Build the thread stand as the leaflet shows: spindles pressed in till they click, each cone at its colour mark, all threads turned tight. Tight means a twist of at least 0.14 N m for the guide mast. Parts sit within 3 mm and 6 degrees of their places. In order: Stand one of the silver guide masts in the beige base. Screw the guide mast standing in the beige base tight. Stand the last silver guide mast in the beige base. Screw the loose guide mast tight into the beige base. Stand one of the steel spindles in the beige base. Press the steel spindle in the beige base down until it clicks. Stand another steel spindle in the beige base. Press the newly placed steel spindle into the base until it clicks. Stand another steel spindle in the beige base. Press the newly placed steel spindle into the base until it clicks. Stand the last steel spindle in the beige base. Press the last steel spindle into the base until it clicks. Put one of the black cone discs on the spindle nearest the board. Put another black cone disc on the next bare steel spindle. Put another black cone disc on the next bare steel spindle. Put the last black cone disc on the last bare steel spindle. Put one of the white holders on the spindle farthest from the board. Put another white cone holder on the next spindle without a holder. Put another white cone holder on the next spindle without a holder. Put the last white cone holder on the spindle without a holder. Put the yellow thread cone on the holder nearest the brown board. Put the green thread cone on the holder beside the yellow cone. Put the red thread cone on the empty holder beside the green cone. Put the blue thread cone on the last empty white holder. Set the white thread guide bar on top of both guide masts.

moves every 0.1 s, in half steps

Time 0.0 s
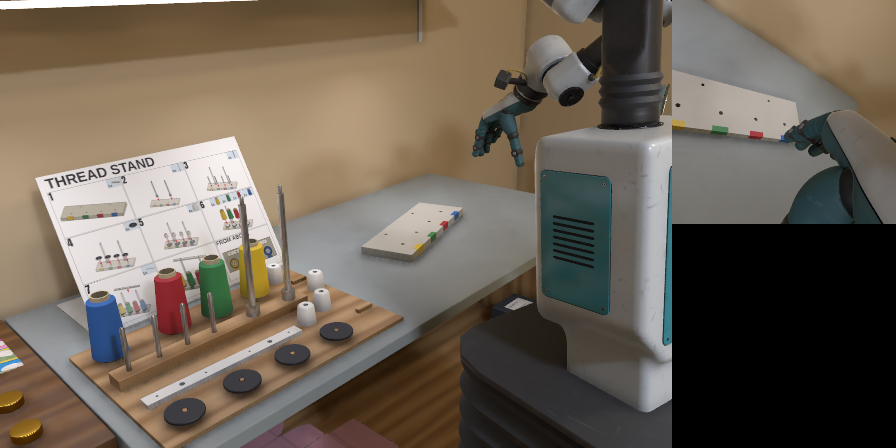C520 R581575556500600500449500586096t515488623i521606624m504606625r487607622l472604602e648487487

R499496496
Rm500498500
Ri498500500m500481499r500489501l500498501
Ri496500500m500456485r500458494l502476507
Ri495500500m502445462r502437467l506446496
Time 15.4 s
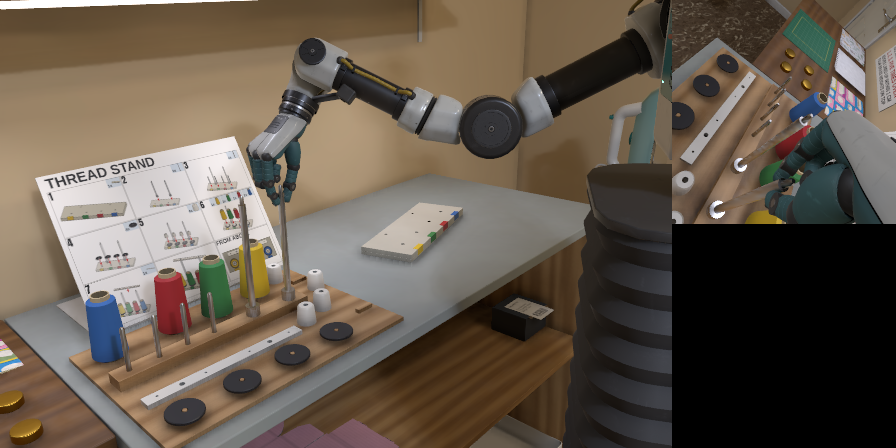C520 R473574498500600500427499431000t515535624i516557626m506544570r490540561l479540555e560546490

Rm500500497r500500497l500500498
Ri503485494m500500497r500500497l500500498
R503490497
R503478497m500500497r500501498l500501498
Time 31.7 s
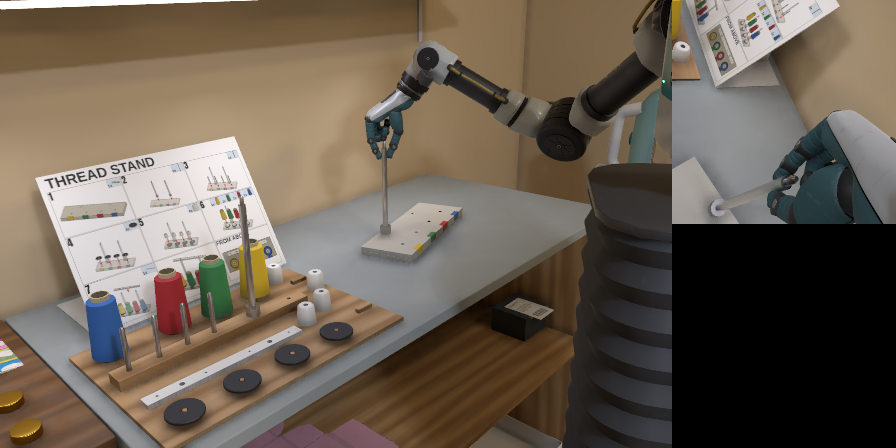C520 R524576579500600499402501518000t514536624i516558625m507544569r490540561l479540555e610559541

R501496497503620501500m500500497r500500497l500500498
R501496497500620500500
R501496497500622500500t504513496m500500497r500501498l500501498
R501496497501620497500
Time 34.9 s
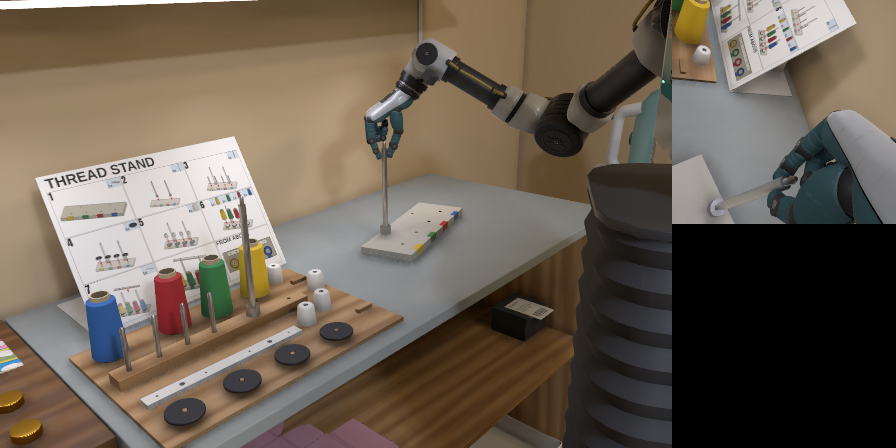C520 R524576579500600500400500504000t514536623i516558625m506543569r490540561l479540555e610558542

R501496497500618500500t504511497i502486495m500500497r500500497l500500498
R501496497500620500500t504512496i502485494m500500497l500500498
R503496497502622499500i502486495m500500497r500501497l500501498
R502496495502622499500t504513496i502487495m500500497l500501498
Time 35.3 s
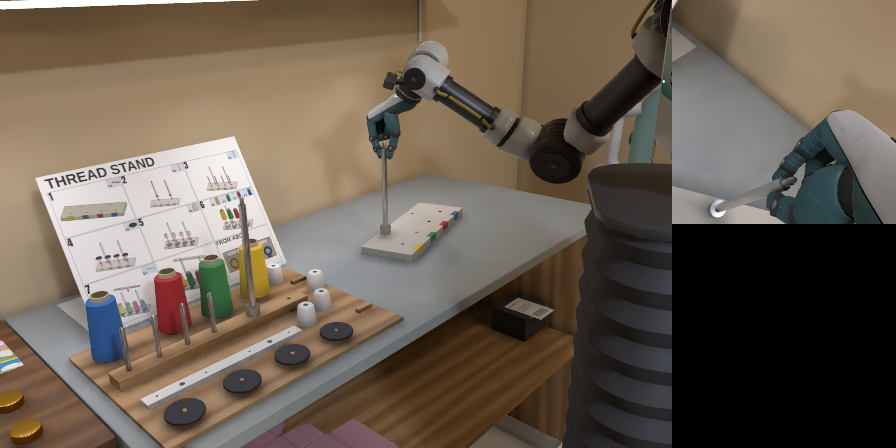C520 R524576579500600499434501575000t514535624i516556625m506544565r491541558l479540553e603567529

R502496495502622499500
R502496495502622499500m500501498r499501499l500501499
R502494495502612499500
R500494496504574499500
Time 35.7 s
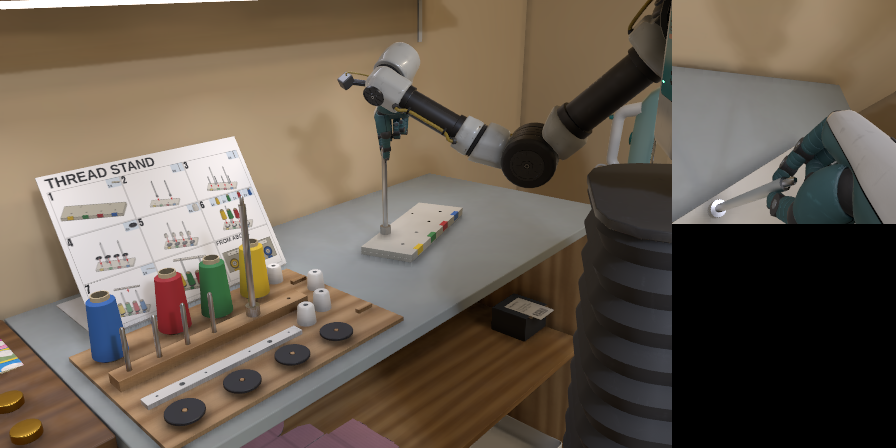C520 R524576578499600499504501600000t514535624i516556625m506545563r490542557l478541552e586565516

Rt505514496r500501499
hold
hold
hold
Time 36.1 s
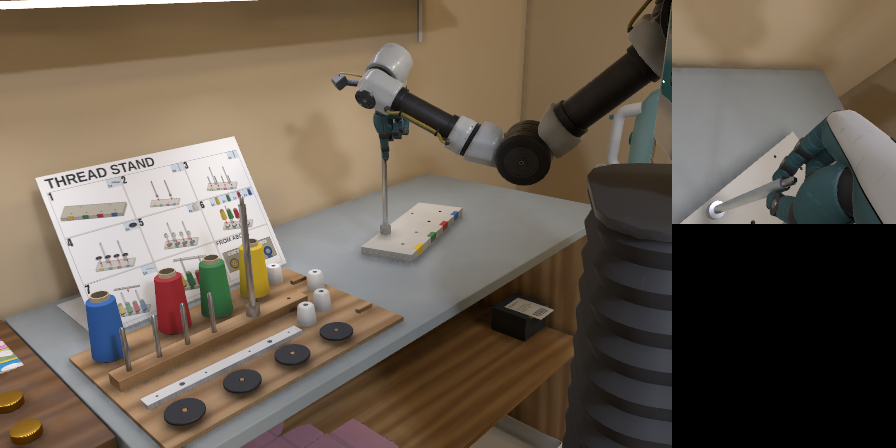C520 R524576578500600500510500599000t514535624i516556625m506545563r490543556l478542551e583564515

hold
hold
R499494496
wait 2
R499494496500498500500t504510497i501491497
R499494496500494500500t501503499i500497499
R499494496500492500500t500499500i500501500
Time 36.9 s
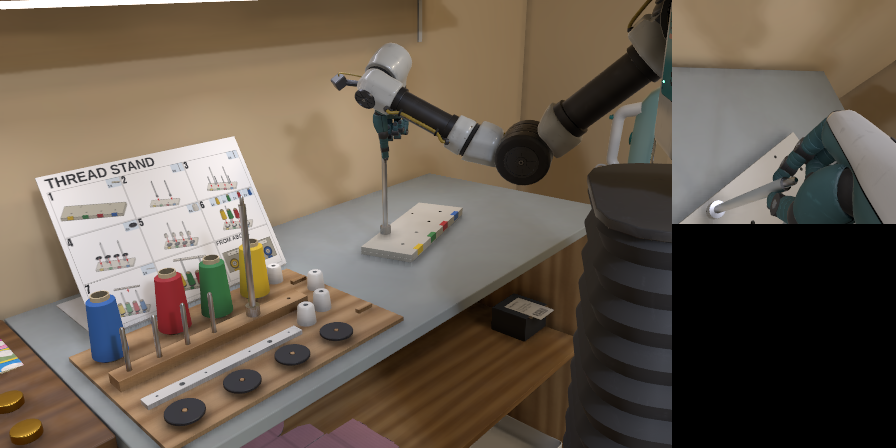C520 R524576578500600500509500600001t513535624i516557626m506545563r490543556l478542551e583563515

R499496498500486500500t501496500i500503500
R499496498498452501500t501495500i500505499m500500501r500500501
R502496499498416501500t501495500i499506499m500499505r500498503l500498504
R504496499500392500500t501497500i499504500m500499504r500498506l500499503
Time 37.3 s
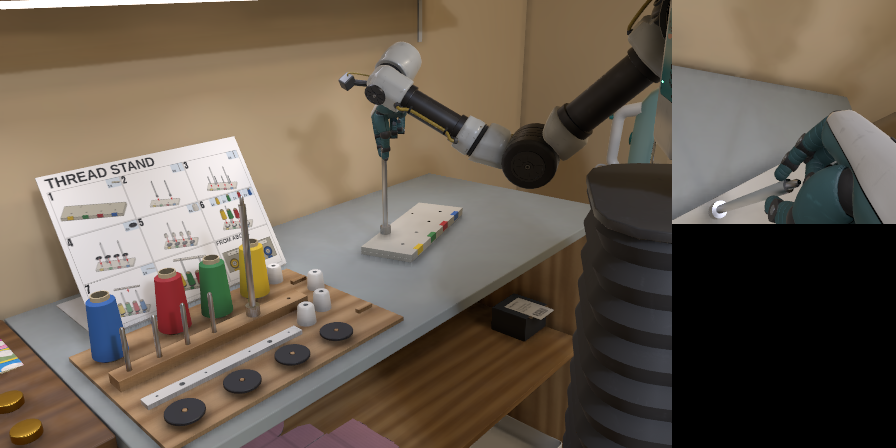C520 R523576578500600499479501598008t514530624i516562625m506544565r490542557l478541552e588566518

R504496499501384502500t501499500m500499507r500499504l501497504
R501496497501384502500l501498503
R501496497500384500500m500500505r500500502l501499503
R500496496500384500500
